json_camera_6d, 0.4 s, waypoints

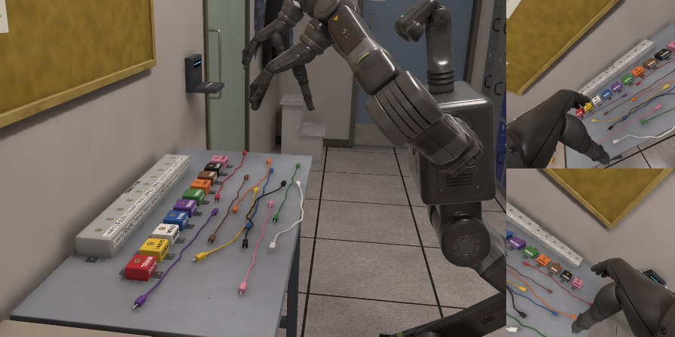R 38 -300 1548, -1 95 32, -99 -5 15, 96, tips 15 -12 123, 21 106 124, 4 106 125, -13 107 122, -28 104 102. L 66 -140 1152, -1 95 32, 99 6 -15, 96, tips 15 12 123, 21 -106 124, 4 -106 125, -13 -107 122, -28 -104 102. Base. Camera 1376, 1 -95 -32
{"right": {"position": [0.038, -0.300, 1.548], "rotation": [-0.156, 0.311, -0.938, -0.988, -0.055, 0.146], "gripper": 0.096, "thumb": [0.015, -0.012, 0.123], "index": [0.021, 0.106, 0.124], "middle": [0.004, 0.106, 0.125], "ring": [-0.013, 0.107, 0.122], "little": [-0.028, 0.104, 0.102]}, "left": {"position": [0.066, -0.140, 1.152], "rotation": [0.156, -0.312, 0.937, 0.988, 0.057, -0.146], "gripper": 0.096, "thumb": [0.015, 0.012, 0.123], "index": [0.021, -0.106, 0.124], "middle": [0.004, -0.106, 0.125], "ring": [-0.013, -0.107, 0.122], "little": [-0.028, -0.104, 0.102]}, "base": [0.000, 0.000, 0.000]}

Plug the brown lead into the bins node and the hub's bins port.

{"right": {"position": [0.032, -0.297, 1.541], "rotation": [-0.155, 0.319, -0.935, -0.988, -0.051, 0.146], "gripper": 0.096, "thumb": [0.015, -0.012, 0.123], "index": [0.021, 0.106, 0.124], "middle": [0.004, 0.106, 0.125], "ring": [-0.013, 0.107, 0.122], "little": [-0.028, 0.104, 0.102]}, "left": {"position": [0.061, -0.134, 1.146], "rotation": [0.155, -0.321, 0.934, 0.988, 0.052, -0.146], "gripper": 0.096, "thumb": [0.015, 0.012, 0.123], "index": [0.021, -0.106, 0.124], "middle": [0.004, -0.106, 0.125], "ring": [-0.013, -0.107, 0.122], "little": [-0.028, -0.104, 0.102]}, "base": [0.014, 0.023, 0.001]}
